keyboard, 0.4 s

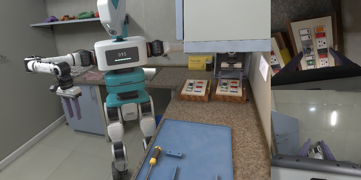R -370 492 878, 1 100 0, -87 1 49, 46. L 633 601 1327, 0 100 0, 90 0 -44, 120. Base. Camera 666, -4 39 92, 99 11 0

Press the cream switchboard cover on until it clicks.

L> f1 B 0 0 0.1
